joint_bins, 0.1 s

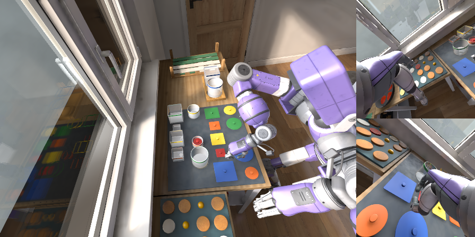R joints 146 21 -111 134 -122 83 -62, 430 -1 72, 4 0 -100, 100 0 4, 7, tips 18 31 106, 18 63 108, 6 44 74, -10 40 66. L joints 156 71 -67 121 97 -106 50, 407 271 339, 0 0 -100, -100 0 0, 96, tips 15 12 123, 21 -106 124, 4 -106 125, -13 -107 122. Torso joints 286. Base. Camera 626 380 915, 8 -63 -77, -99 5 -13

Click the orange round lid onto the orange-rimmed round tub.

124 112 131 129 130 137 143 19 128 128 128 128 128 128 128 128 128 128 128 128 128 128 128 128 128 128 128 255 128 128 128 128 128 128 128 128 128 128 128 128 128 128 128 128
